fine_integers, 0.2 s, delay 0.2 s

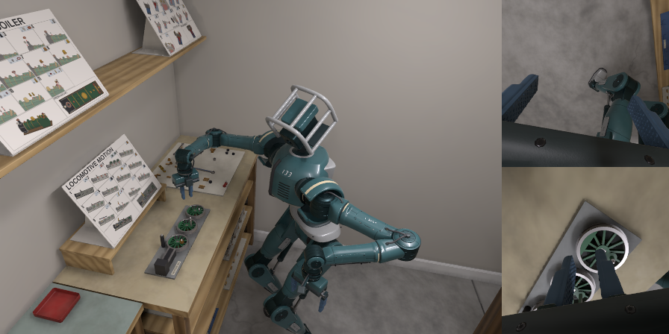R 480 -214 111, 1 0 -100, -98 -20 -1, 26. L 189 420 33, 0 0 -100, 42 -91 0, 110. Base. Camera 695 1104 1107, -31 -78 -54, -93 36 2
47951,-21408,11076,-24301,19802,-148,2553,18922,41979,3312,30652,6785,3,11000,0,0,0

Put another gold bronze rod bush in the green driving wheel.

43710,-32780,11085,-24479,19699,-54,2553,18922,41983,3313,30662,6787,4,11000,8,-1,3
